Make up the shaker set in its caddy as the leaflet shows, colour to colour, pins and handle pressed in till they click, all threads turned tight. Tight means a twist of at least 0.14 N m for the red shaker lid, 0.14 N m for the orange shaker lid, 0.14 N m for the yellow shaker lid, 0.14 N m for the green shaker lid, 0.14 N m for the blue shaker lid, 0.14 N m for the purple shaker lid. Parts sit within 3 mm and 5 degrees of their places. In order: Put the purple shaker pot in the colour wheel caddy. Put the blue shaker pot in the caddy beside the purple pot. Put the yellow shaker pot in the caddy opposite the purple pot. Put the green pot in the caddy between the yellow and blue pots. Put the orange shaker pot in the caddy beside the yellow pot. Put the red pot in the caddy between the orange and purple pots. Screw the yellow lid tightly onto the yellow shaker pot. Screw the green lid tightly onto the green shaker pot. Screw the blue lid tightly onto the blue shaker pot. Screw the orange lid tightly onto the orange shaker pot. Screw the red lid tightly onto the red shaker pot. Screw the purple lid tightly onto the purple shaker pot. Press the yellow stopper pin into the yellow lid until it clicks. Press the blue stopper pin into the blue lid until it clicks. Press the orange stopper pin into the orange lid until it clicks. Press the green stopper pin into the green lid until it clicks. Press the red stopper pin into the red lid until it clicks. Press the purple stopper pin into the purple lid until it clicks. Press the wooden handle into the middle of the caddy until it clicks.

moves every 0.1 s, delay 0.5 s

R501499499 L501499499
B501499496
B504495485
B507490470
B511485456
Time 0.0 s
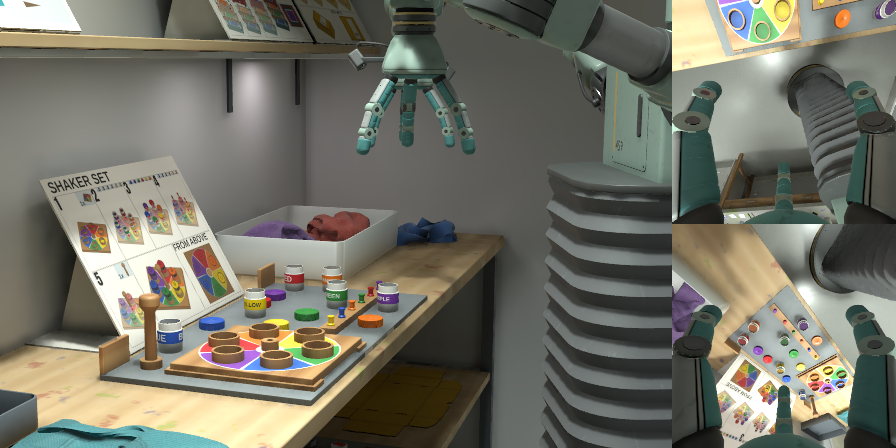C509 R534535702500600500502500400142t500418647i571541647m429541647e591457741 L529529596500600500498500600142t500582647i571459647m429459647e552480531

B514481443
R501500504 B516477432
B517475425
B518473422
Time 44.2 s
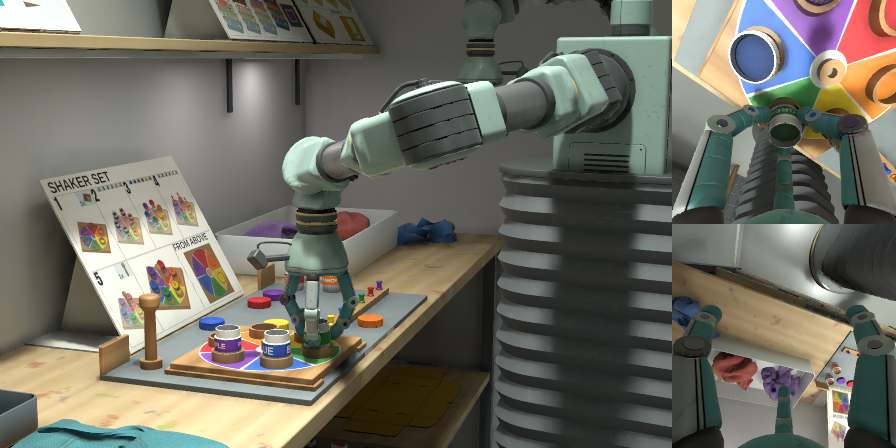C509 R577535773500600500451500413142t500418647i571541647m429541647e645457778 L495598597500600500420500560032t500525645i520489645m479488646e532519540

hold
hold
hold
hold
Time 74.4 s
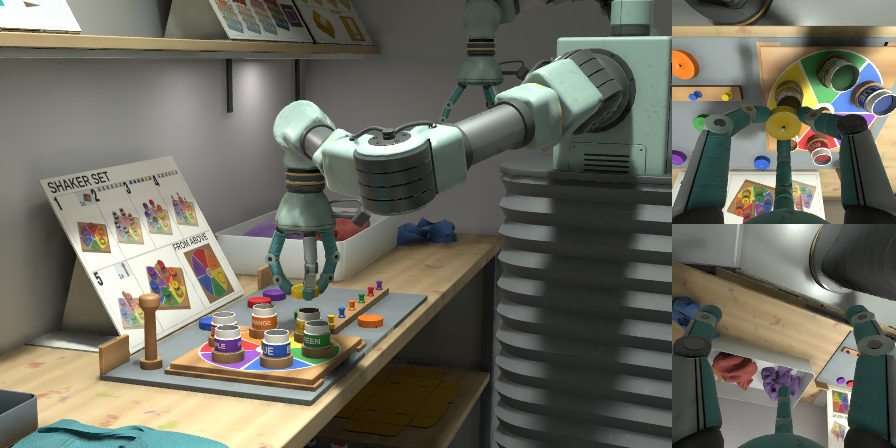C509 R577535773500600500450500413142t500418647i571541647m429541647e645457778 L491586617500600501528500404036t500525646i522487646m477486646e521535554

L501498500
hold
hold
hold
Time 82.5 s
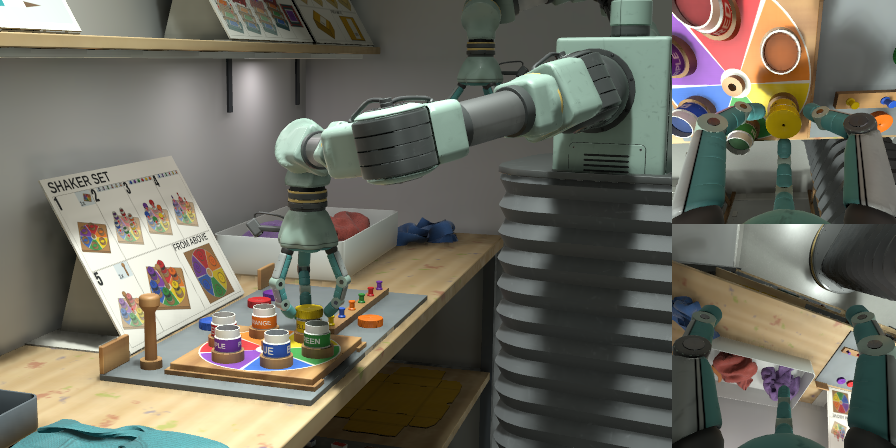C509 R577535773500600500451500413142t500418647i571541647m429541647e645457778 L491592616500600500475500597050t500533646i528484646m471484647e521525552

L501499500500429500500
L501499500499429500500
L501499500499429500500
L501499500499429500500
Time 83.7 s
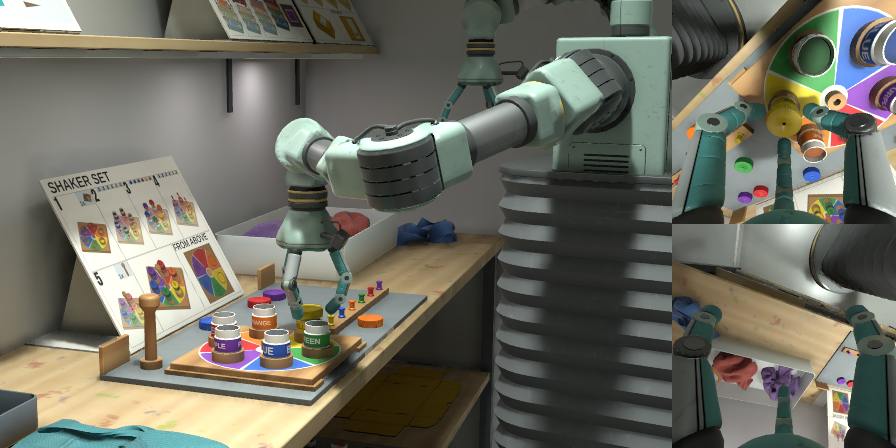C509 R577535773500600500451500413142t500418647i571541647m429541647e645457778 L491592616500600500464500407050t500533646i529484646m471484647e522534552

hold
hold
hold
L501499500500502500500t500492500i496502500m505502500
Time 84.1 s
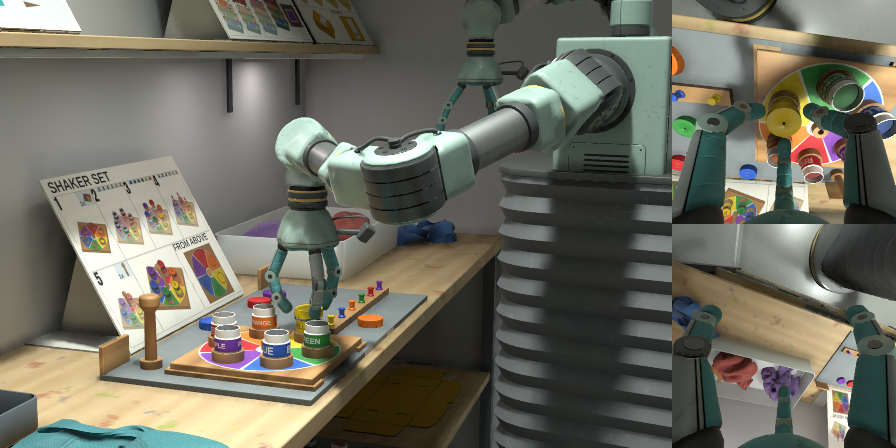C509 R577535773500600500451500413142t500418647i571541647m429541647e645457778 L491592616500600500535500406050t500533646i529484646m471484647e523537553

Lt500490500
L501499500500503500500t500495500i496502500m505503500
L501499500500503500500t500501500i496502500m505503500
L501499500500504501500t500503500i496502500m501500500
L501499500500505501500t500494498i495503498m506503497
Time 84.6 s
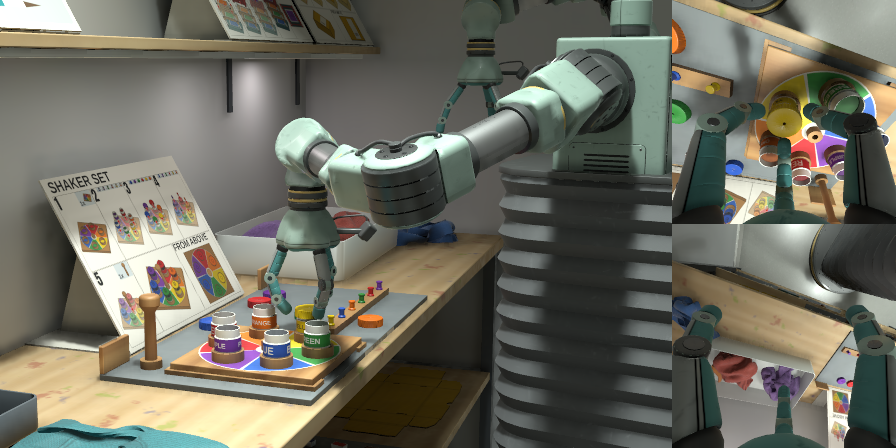C509 R577535773500600500451500413142t500418647i571541647m429541647e645457778 L491592616500600500546500411050t500533646i529484646m471484647e524538553

L502502500500510500500t500483494i483509492m518510491
L502505500500519500500t500480492i479512489m523513488
L502505500500536500500t500482493
L502504500500552500500t500480491i478513488m524513487
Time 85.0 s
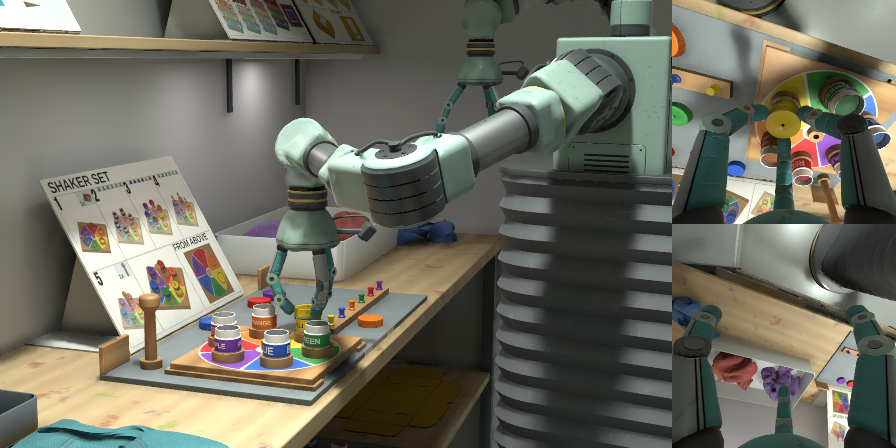C509 R577535773500600500451500413142t500418647i571541647m429541647e645457778 L491592616500600500543500410040t500527647i525486647m476486647e523538553

L502503500500564500500t500478490i476514486m526514485
L502503500500568500500t500476488i473515484m529516483
L501503500500569500500
L502503500500569499500t500475488i472515484
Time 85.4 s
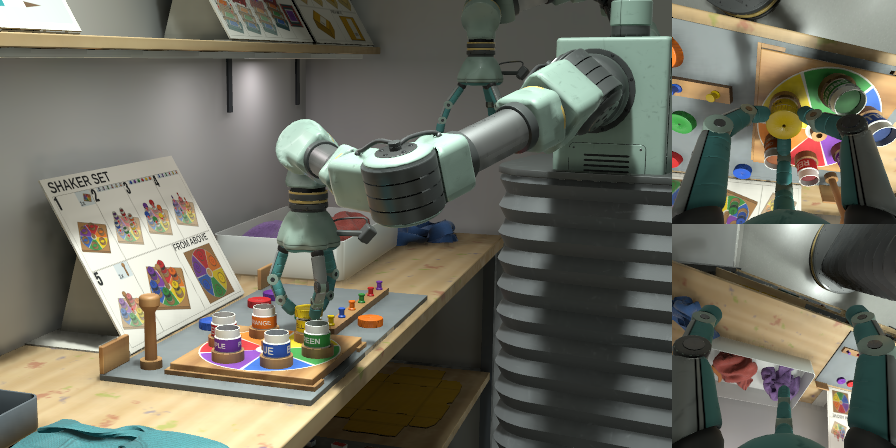C509 R577535773500600500451500413142t500418647i571541647m429541647e645457778 L491593616500600500533500406036t500526646i522487646m477487646e523537553

L502503501500569499500i472516483m530517482
L502503501500569499500
L502503500500569500500
L502503500500569500500
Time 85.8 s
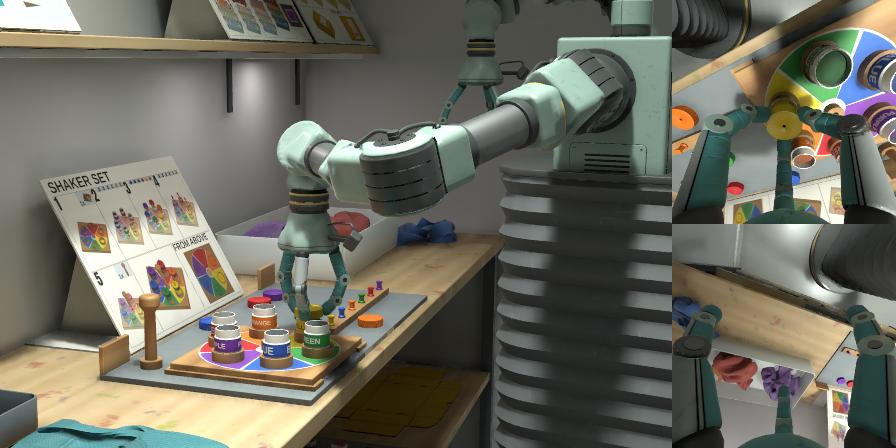C509 R577535773500600500451500413142t500418647i571541647m429541647e645457778 L492593616500600500478500403035t500525646i522488645m478487645e523534552

L502503500500569500500
L502504500500569499500
L502506500500569499500
L503508500499569500500
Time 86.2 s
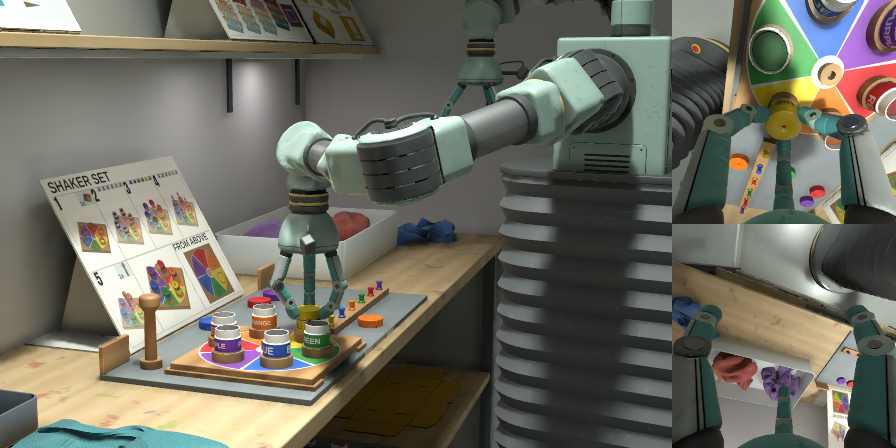C509 R577535773500600500451500413142t500418647i571541647m429541647e645457778 L491593616500600500409500458035t500525646i522488645m478487645e522531552

L503509500500569500500
L503510500499567500500
L503510499500559499500
L502510498499550499500t500475487i470516482m530519481
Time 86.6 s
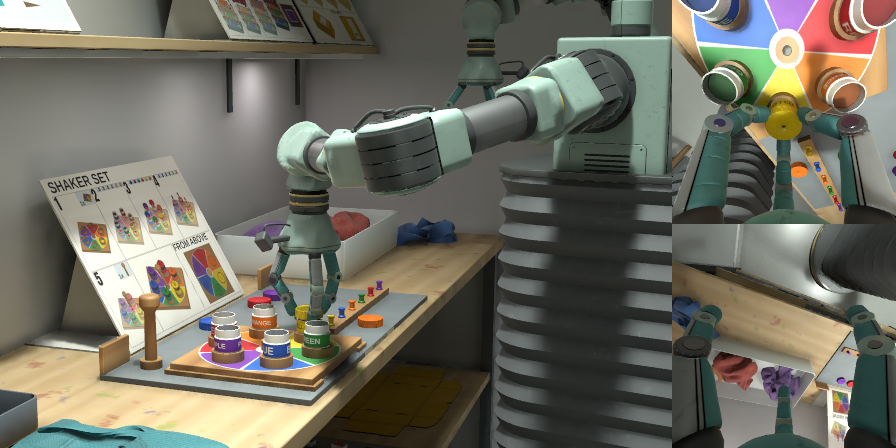C509 R577535773500600500451500413142t500418647i571541647m429541647e645457778 L491593616500600500407500536035t500525646i522488645m478487645e521528552

L502510498500540499500
L502510498499534499500t500474487i469517481m531519480
L502510497500530500500i469518480m532519479
L502510497499529500500
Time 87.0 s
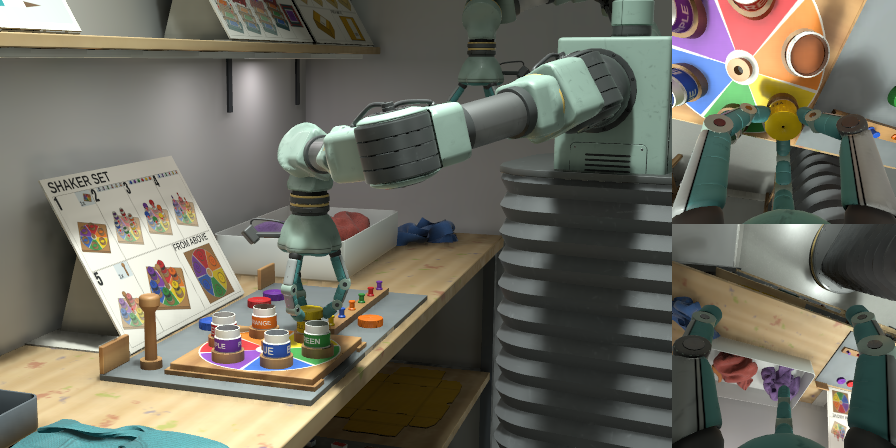C509 R577535773500600500450500413142t500418647i571541647m429541647e645457778 L492594616499600500462499592035t500524645i523488645m479486645e521526552

L501510497500529499500
L501510497499529499500
L500510496500523499500
L501510496499517500500
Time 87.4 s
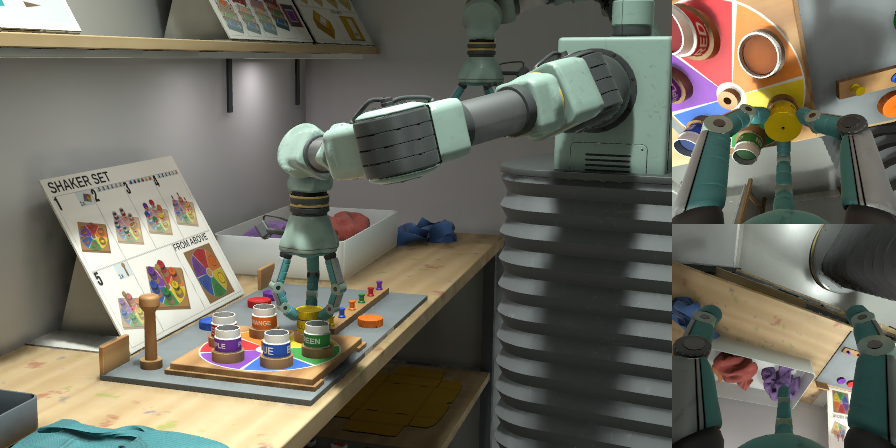C509 R577535774500600500450500413142t500418647i571541647m429541647e645457778 L492594616500600500513500599034t500524645i522486645m478487645e520525552

L500510496500512500500
L501509497499511500500
L500509497500510500500
L500509497500510500500
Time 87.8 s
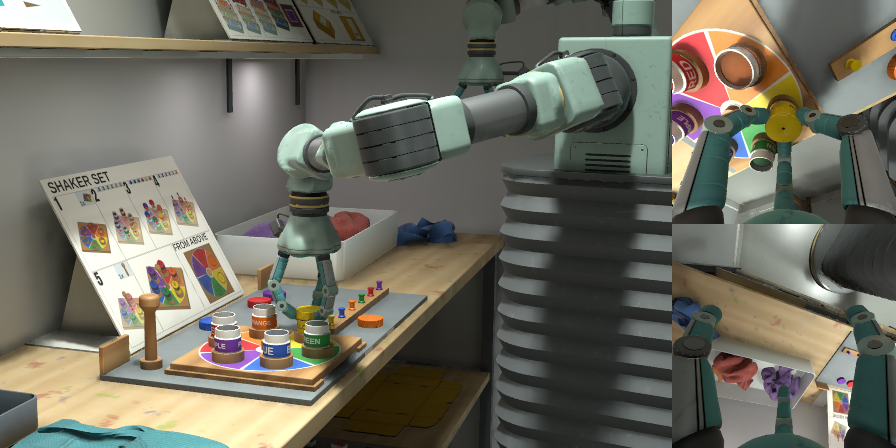C509 R577535774500600500450500413142t500418647i571541647m429541647e645457778 L492594616500600500545500589034t500524645i521486644m477488645e520524552

L500509497500510500500
L500509497499510500500
L500509497499510500500
L500509497500510500500
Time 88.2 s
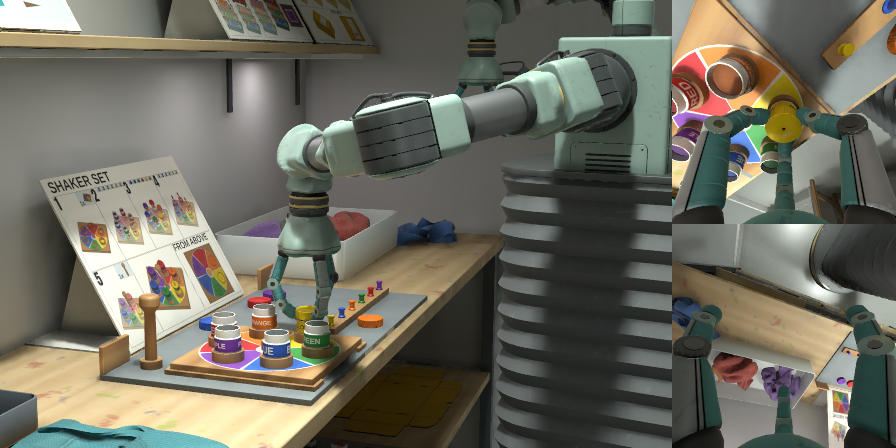C509 R577535774500600500450500413142t500418647i571541647m429541647e645457778 L491594616500600500560500580034t500524645i520486644m476488645e520524552

L500509497500510500500
L500509497500511500500
L500510497499516500500
L499510497500522500500
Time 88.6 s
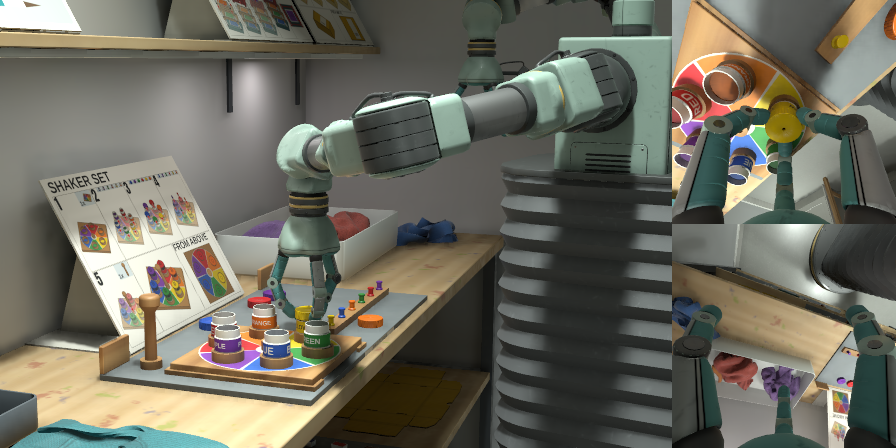C509 R577535774500600500451500413142t500418647i571541647m429541647e645457778 L491594616500600500569500573034t500524645i520486644m476488645e520523552

L499510498500527500500
L498509498500529500500
L498509498500530500500
L497510498500530500500
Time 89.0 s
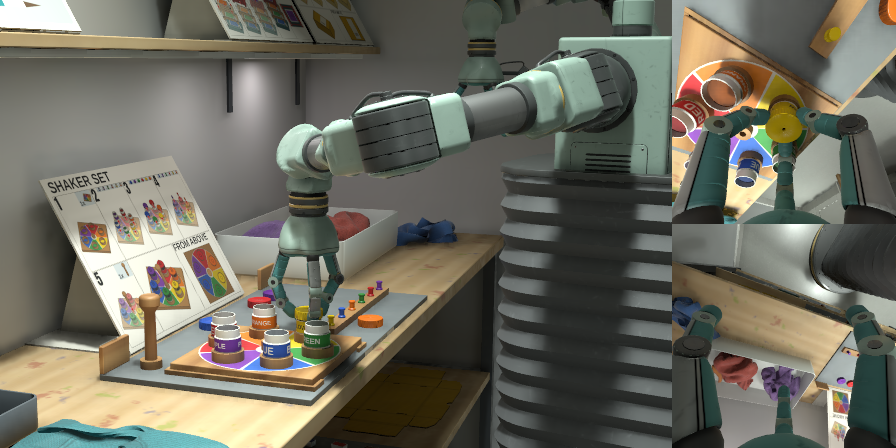C509 R577535774500600500451500413142t500418647i571541647m429541647e645457778 L491594616500600500577500564034t500524645i520486644m476488645e520523552

L497510498500530500500
L497510499500529500500
L497510499500529501500
L497510500500528501500
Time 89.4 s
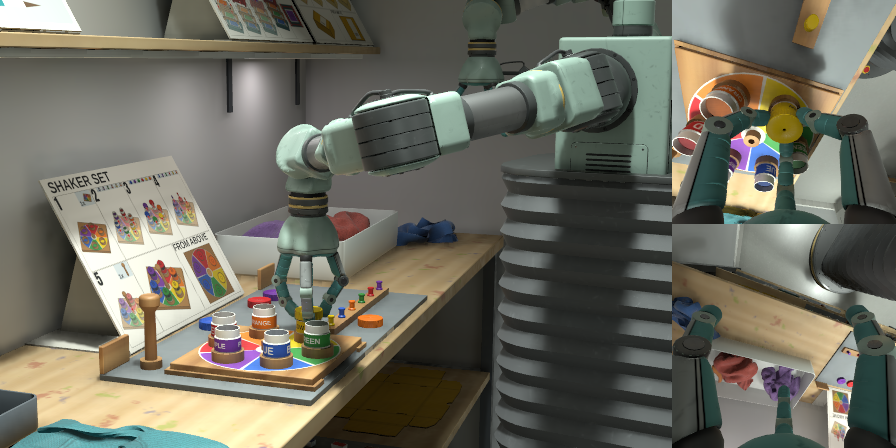C509 R577535774500600500451500413142t500418647i571541647m429541647e645457778 L491594616500600500591500541034t500524645i519486644m475489645e520523552

L497509500500521501500
L499500498500493500500t500471486i474519483m538515479
hold
hold
